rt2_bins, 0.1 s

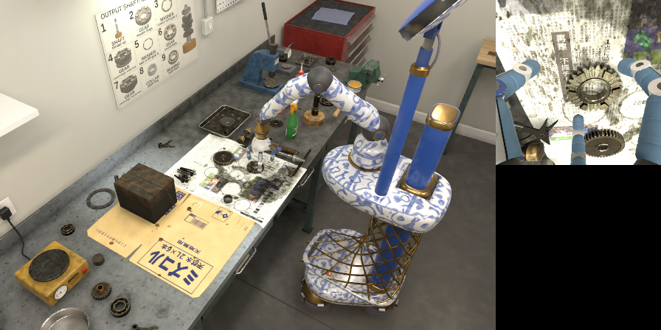R 488 182 31, 0 1 -100, 51 86 1, 105, tips 0 -60 146, 53 31 147, -53 30 147. Base. Camera -254 1386 1248, 42 -62 -66, -82 -57 1

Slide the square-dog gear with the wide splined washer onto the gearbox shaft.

0 128 128 127 128 128 128 69 128 124 128 129 129 128 127 129 128 128 128 128
